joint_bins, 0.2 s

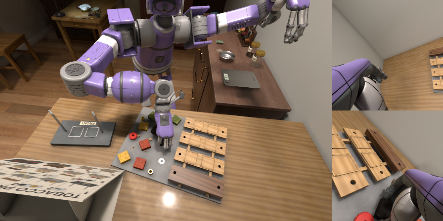R joints 119 40 -97 120 46 -87 90, 520 -109 847, -1 -7 -100, 99 -14 0, 39, tips 15 19 124, 24 73 125, 6 73 125, -10 41 66. L joints 160 67 -70 106 96 -110 40, 419 300 1215, 0 0 -100, -100 0 0, 96, tips 15 12 123, 21 -106 124, 4 -106 125, -13 -107 122. Torso joints 333. Base. Camera 837 -228 1438, -61 22 -76, 29 96 4

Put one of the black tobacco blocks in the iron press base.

128 128 128 128 128 128 128 60 128 126 128 128 128 128 128 128 128 128 128 128 128 128 128 128 128 128 128 255 128 128 128 128 128 128 128 128 128 128 128 128 128 128 128 128
